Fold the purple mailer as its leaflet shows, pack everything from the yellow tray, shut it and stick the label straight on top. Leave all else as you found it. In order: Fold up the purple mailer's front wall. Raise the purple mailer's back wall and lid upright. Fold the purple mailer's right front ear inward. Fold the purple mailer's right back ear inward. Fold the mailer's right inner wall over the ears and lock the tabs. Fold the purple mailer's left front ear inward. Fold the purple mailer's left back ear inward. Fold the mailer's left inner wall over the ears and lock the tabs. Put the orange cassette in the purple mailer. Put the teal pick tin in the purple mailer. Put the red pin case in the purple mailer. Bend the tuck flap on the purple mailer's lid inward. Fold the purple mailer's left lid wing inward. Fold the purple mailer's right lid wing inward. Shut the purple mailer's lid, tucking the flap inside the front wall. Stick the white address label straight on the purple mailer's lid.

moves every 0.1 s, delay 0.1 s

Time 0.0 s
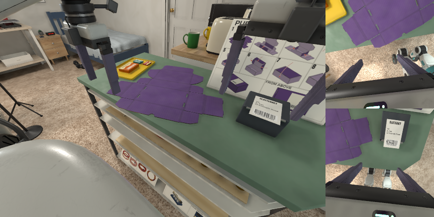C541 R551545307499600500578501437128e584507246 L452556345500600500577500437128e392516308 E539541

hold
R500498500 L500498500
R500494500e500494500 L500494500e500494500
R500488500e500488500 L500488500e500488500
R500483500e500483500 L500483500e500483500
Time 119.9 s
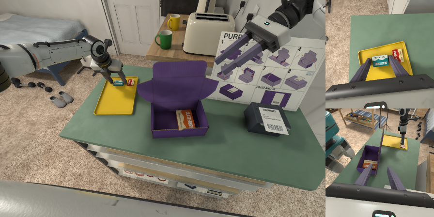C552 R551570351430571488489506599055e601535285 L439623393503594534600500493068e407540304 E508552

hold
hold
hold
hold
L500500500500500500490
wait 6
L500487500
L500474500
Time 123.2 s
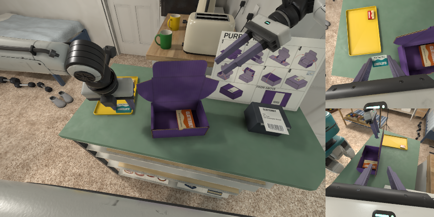C552 R551569351430571488489506599055e601534285 L466599329498594534600500504057e392522293 E508552

L550501500e548494527
L551502506
L551503513500500499500
L549505518
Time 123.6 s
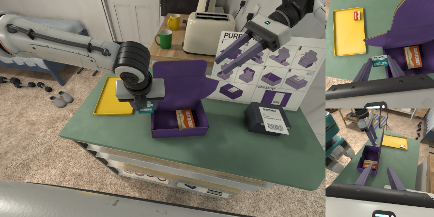C552 R551569351430571488489506599055e601534285 L488600330497594534600501506057e413520305 E508552

L541504519
L532503515501500499500
L518501509
hold
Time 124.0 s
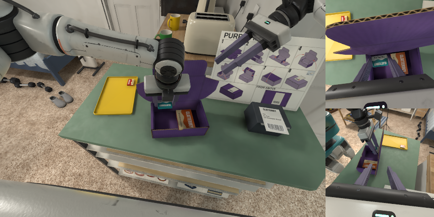C552 R551569351430571488489506599055e600534285 L504602336498594534600500507057e431523310 E508552

L500500501
hold
L500502500e502498500
L499512500e502501500
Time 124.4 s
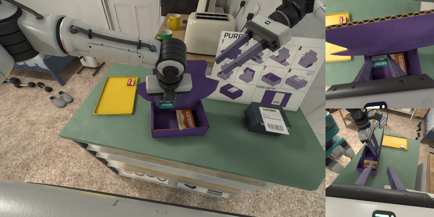C552 R551569351430571488489506599055e601534285 L505602337498594534600500506057e432524311 E508552

L500522501e504511502
L500530501e503516502
L500532500
L500529499
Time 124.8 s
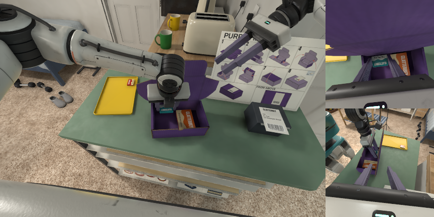C552 R551569351430571488489506599055e601534285 L505612337498594534600500507057e434526311 E508552

L500521500
L500516500
L500513500500500500514
L500507500500500500512
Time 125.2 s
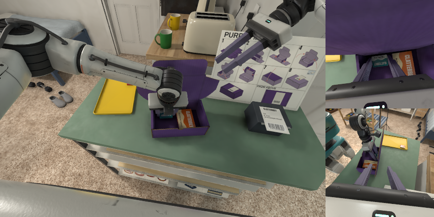C552 R551568351430571488489506599055e601534285 L505621337498594534600500506057e435532312 E508552

hold
hold
hold
hold
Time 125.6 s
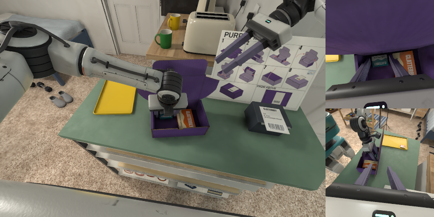C552 R551568351430571488489506599055e600534285 L505622337498594534600500506069e435533312 E508552

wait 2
L500487500
L500473500e497482500
L500464500e497478499
L499462500e495479498
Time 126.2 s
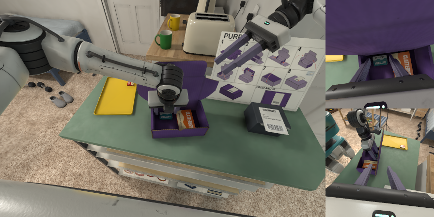C552 R551570351430571488489506599055e601536285 L505616337498594534600500506069e434532311 E508552

L497468498e493482497
L494474498500500500495
L488482495
L481489491500500501488
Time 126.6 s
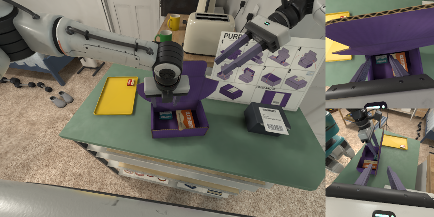C552 R551570351430571488489506599055e601535285 L503602336498594534600499506069e431523310 E508552

L473494488
L465497485500500500490
L455499485
L449500488e451498481
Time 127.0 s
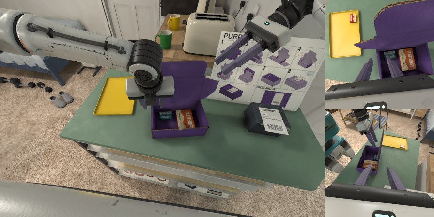C552 R551570351430571488489506599055e601535285 L489600331498594535600499506051e419521308 E508552

L447500494499501501500e448497475
L448500501
L454500507499501500500
L461500512500501500497
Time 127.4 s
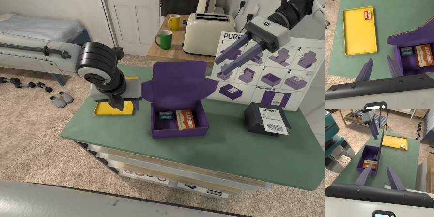C552 R551570351430571488489506599055e601535285 L467600329499594534600499505051e397521297 E508552

L468500519500501501500
L474500526500501501500
L482501532
L489501537500501500500e503499503
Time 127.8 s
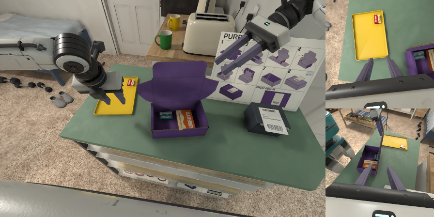C552 R551570351430571488489506599055e601535285 L453600338499594534600500503048e385524288 E508552

L494500545e510498510
L497499552501501500500e516499515
L499502555501502500500e522500519
L501505555501502500500
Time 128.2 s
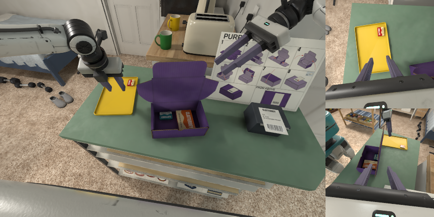C552 R551570351430571488489506599055e601535285 L451600359500594533600500501048e389524292 E508552

L506510553501502500500
L510513551
L510514544501501500500
L509511535
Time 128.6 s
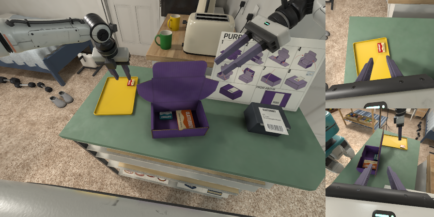C552 R551570351430571488489506599055e601535285 L454604381501594533600500498048e403527301 E508552

L506507519502501500500
L503502506
hold
hold
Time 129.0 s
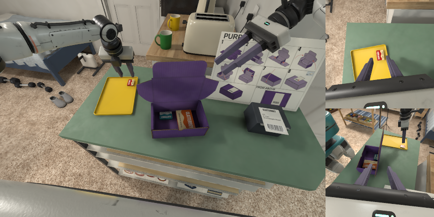C552 R551570351430571488489506599055e601535285 L455607388501594534600500497048e410531306 E508552

L500512505
L500524509500501500500e511509505
L500528510e513511506
L500523509e510513503
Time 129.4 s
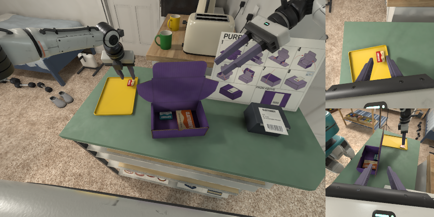C552 R551570351430571488489506599055e601535285 L455614391502594534600500496048e412533306 E508552

L499518506
L500513505
L500512504
L501511504
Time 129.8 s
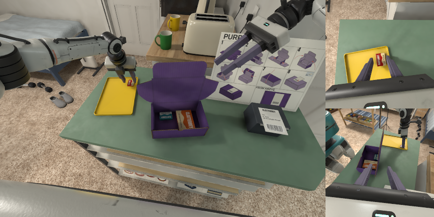C552 R551570351430571488489506599055e601535285 L455621394502594534600500496048e416538308 E508552

L500506503
hold
hold
L500500500500500500480
hold
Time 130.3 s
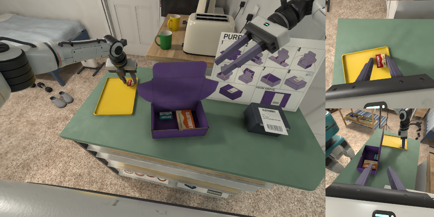C552 R551570351430571488489506599055e601535285 L455624394502594534600500496048e418541308 E508552

hold
hold
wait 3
L500500500500501500490
hold
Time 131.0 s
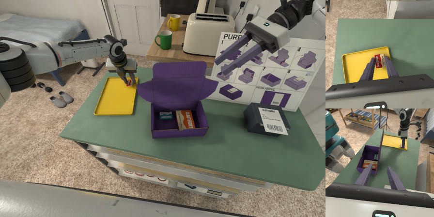C552 R551570351430571488489506599055e601535285 L455624394502594534600500496035e418540308 E508552

hold
hold
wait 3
L500487500
L500475500
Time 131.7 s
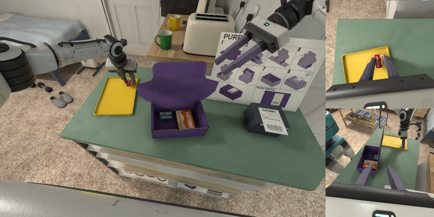C552 R551570351430571488489506599055e601535285 L455623394502594534600500495035e418541308 E508552

L500469499
L500471496
L498475490500499501500
L496480484e484482493
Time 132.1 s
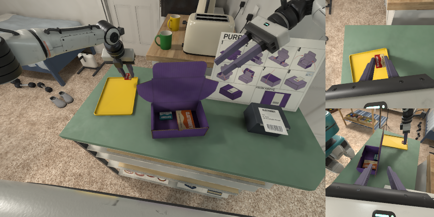C552 R551570351430571488489506599055e601535285 L455610393502594535600500496035e415535307 E508552

L495485476499499500500
L494488468
L494489459499499500500
L493491452499498500500
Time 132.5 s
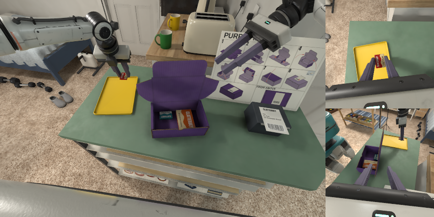C552 R551569351430571488489506599055e601534285 L453603381501594535600500497035e405527303 E508552

L495492448499498500500
L497495447499498500500e473492479
L500497447499498500500e479494482
L502499448e481498483
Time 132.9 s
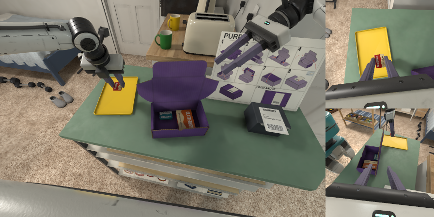C552 R551570351430571488489506599055e601535285 L451600359500594535600500500035e392525293 E508552

L504501452499499500500e485500486
L506501458499498500500e492499492
L512501464e501498500
L519500469499499500500
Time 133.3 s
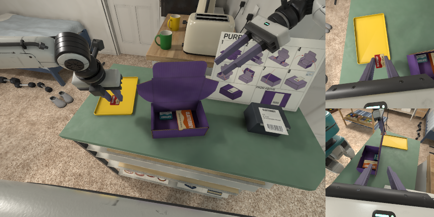C552 R551570351430571488489506599055e601535285 L453600339499594535600500502035e385524287 E508552

L526501476499499500500
L531500482499498500500
L538500487
L544501490499499500500e542494528
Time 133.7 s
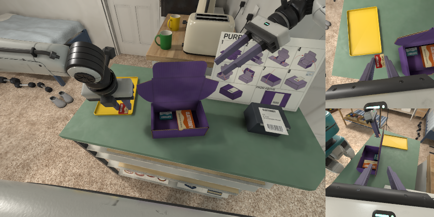C552 R551570351430571488489506599055e601535285 L465600329498594535600500505035e392523293 E508552

L548502492e547494527
L551502492500499499500e550497524
L552503492e552500520
L550504492
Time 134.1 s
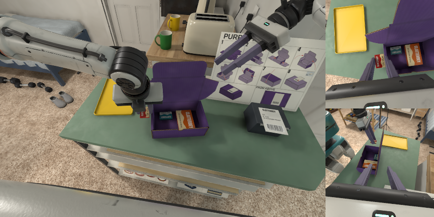C552 R551570351430571488489506599055e601535285 L487601326497594534600500507035e412521305 E508552

L544504493
L534503494
L519502497
hold
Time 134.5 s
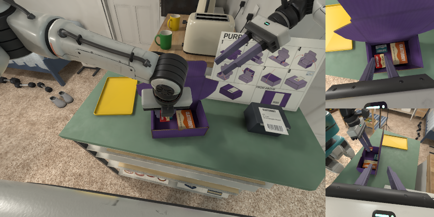C552 R551570351430571488489506599055e601535285 L504602323498594534600500506035e432522310 E508552

hold
hold
L500511500
L500524500
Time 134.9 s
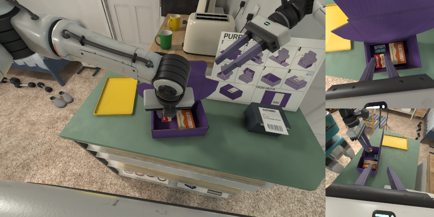C552 R551570351430571488489506599055e601535285 L505603323498594534600499506035e433522310 E508552

L500532501e506514502
L500533501500501500500
L499528500
L499521500
